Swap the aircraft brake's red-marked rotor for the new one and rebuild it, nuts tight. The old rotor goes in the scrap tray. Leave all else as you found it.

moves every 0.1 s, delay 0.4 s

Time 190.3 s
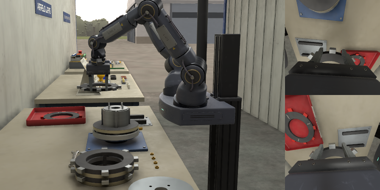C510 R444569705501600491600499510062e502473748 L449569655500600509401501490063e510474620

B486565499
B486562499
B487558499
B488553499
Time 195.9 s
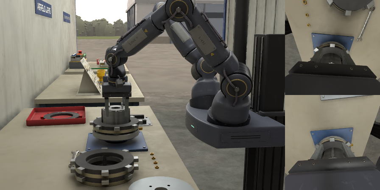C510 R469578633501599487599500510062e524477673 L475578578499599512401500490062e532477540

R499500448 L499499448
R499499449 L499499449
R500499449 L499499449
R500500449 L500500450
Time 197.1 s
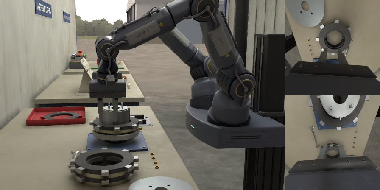C510 R467569569502599488599500511033e514486636 L472569514499599513401500490033e544477517

R500538492 L501537492
R500541500 L501541500
R501540501 L501540501
R502534501 L501534501
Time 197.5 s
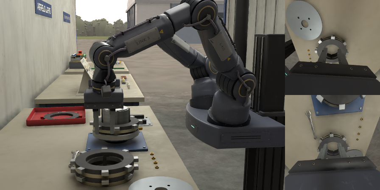C510 R466575550502599488599500511033e512497619 L472575495499599513401500490033e542483510

R502525501 L501525501e489512499
R501513502 L501512501
hold
hold
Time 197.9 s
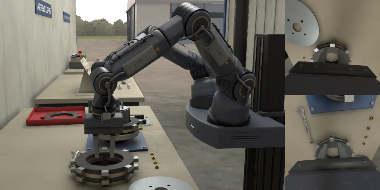C510 R466593549502599488599500511033e509505615 L472593494499599512401500490033e536491506

hold
hold
hold
L501499502
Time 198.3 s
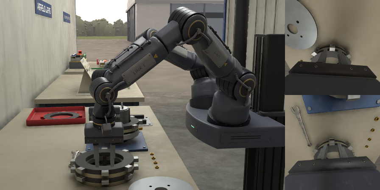C510 R466598549502599487599500511033e508508614 L472598494499599512401500490033e534494506

R501499502 L500498503
hold
hold
hold
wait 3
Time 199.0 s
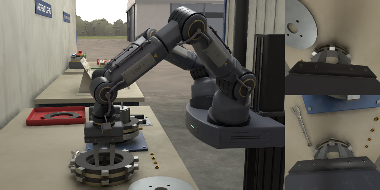C510 R466598549501599487599500510033e508508615 L471598494499599512401500490033e534494506

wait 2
R499507501500499500529 L502508501500499500529
R498516501501498500500 L503517501500498500500
R499521501 L502521501
R500521501 L501521501
R500520501 L501521501
R501521501 L501521501
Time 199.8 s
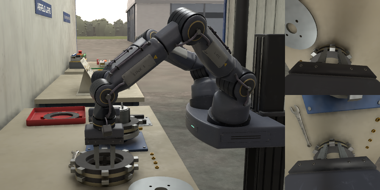C510 R466601549502599488599500512033e507509614 L472601494499599512401500488033e533494506

R501519501 L501519501
R501516500 L501516502
R502509497 L500509506
R502502492 L499501510
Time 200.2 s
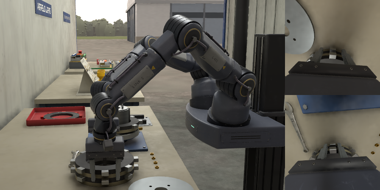C510 R465610549502599488599500512033e506516612 L472611494499599512401500488062e530500505

R503499490 L499498512
R503499490 L500499512
R504499485 L499499516
R505499481 L498499520
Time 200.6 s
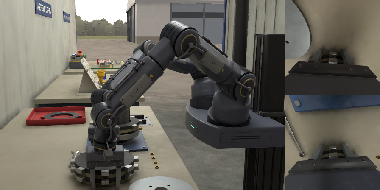C510 R465616548502599488599500512062e505521611 L472617496499599512401500488062e528504504

R505499481 L498499522
hold
hold
R505494481 L498494522
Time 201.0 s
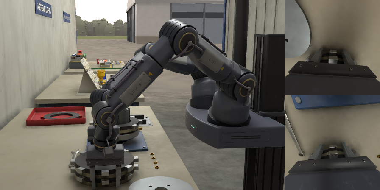C510 R465616547502600492599499512062e507523608 L472616496498600509401500487062e527503506

R505488481 L498488522
R505477481 L497477522
R505464482 L497468522
R505453482 L497459523
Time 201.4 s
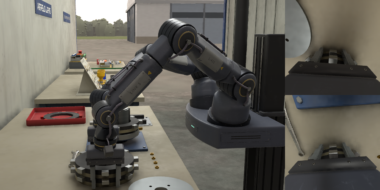C510 R465616547502600494599499513062e507524607 L472616496499600507401500487062e527502507

R506448482 L498455523
R506446482 L497453522
R505446482 L497453523
R505447483 L496453524
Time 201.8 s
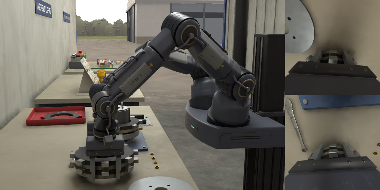C510 R465609546502600495599499513063e508520607 L472607496499600507401500487062e529497508

R506447486 L497454527
R506450494 L497455535
R507454503 L497459544
R507461515 L497466555
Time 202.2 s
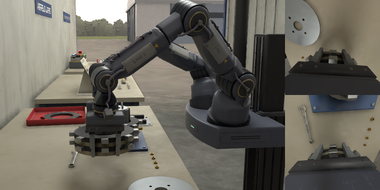C510 R465590546502600495599499514063e510511609 L472589496499600506401500487062e536488510

R508470523 L498475564
R508480528 L499484569
R508486530 L499490570
R508490531 L499494572
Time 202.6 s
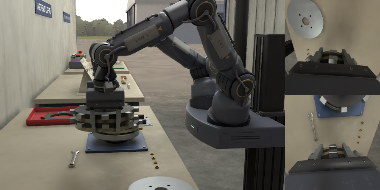C510 R465573553501600495599499514063e512500615 L472572503499600506401500486062e542480514

R508491530 L499494571
R508491529 L499494570
R508491530 L500494571
R508491531 L500494572
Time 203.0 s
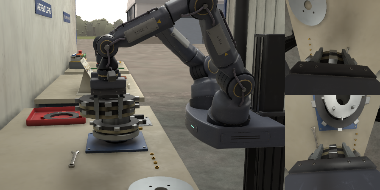C510 R466569574501600495599499513063e514487631 L473568523500600506401501487062e544475521

R507491530 L500494571
R507492529 L499493570e491499522
R507492528 L500493569
R507492529 L500493570
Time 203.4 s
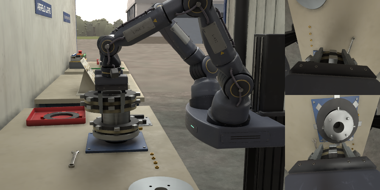C510 R467569595501600495599499513063e517480647 L473568545500600506401501487063e543473527

R507493527 L500493568
R507499517 L500498558
R506504506 L500503547
R505508492493500500500 L499507533
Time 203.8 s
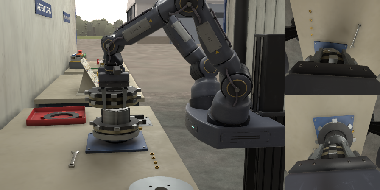C510 R467568616501600494599499512063e522476661 L474569566500600506401501488063e539473536

R504509483 L498508524
R504504479 L498502520
L499495520
hold
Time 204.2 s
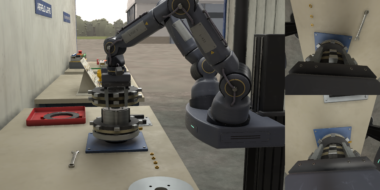C510 R468571631501600494599499512063e526474669 L475572581500600506401501488063e535474544

L499492521
hold
hold
hold
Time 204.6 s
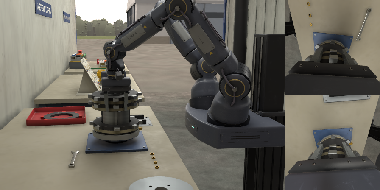C510 R468575631501600494599499512063e525475669 L474576581500600506401501488063e533475545

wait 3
R505496479 L499494520
R506499478 L500497520
R506500478 L500498520
R505500479 L499498520
R504500479 L498498520
